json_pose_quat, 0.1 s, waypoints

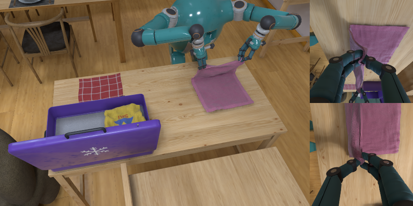R 463 -139 176, 4 24 -97, 100 1 5, 0, tips 0 -8 146, 12 5 148, -12 3 146. L 452 117 170, 5 -33 -94, 100 3 4, 0, tips 0 7 145, 12 -4 146, -12 -3 147. Base. Camera 1362 -614 1097, -60 14 -79, 22 98 1
{"right": {"position": [0.463, -0.139, 0.176], "rotation": [0.069, -0.694, -0.709, -0.103], "gripper": 0.000, "thumb": [0.000, -0.008, 0.146], "index": [0.012, 0.005, 0.148], "middle": [-0.012, 0.003, 0.146]}, "left": {"position": [0.452, 0.117, 0.170], "rotation": [0.134, 0.691, 0.703, -0.101], "gripper": 0.000, "thumb": [0.000, 0.007, 0.145], "index": [0.012, -0.004, 0.146], "middle": [-0.012, -0.003, 0.147]}, "base": [0.000, 0.000, 0.000]}

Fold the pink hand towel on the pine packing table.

{"right": {"position": [0.475, -0.144, 0.170], "rotation": [0.063, -0.706, -0.695, -0.119], "thumb": [0.000, 0.024, 0.124], "index": [0.012, -0.023, 0.131], "middle": [-0.012, -0.020, 0.132]}, "left": {"position": [0.466, 0.122, 0.163], "rotation": [0.157, 0.699, 0.691, -0.096], "thumb": [0.000, -0.024, 0.124], "index": [0.012, 0.020, 0.132], "middle": [-0.012, 0.022, 0.132]}}
